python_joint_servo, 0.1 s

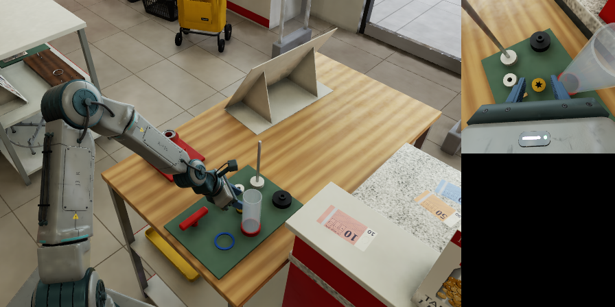R joints -28 47 -45 123 -3 -9 -126, 566 -173 62, 43 -49 -76, -75 -66 1, 52. Torso joints 564. Camera -179 -423 1044, 66 25 -71, 36 -93 0
arm.servo_j([-0.485, 0.824, -0.778, 2.145, -0.059, -0.158, -2.198])
arm.gripper.move(0.052)
torso.move(0.564)

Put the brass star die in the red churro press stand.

arm.servo_j([-0.471, 0.852, -0.760, 2.139, -0.048, -0.170, -2.185])
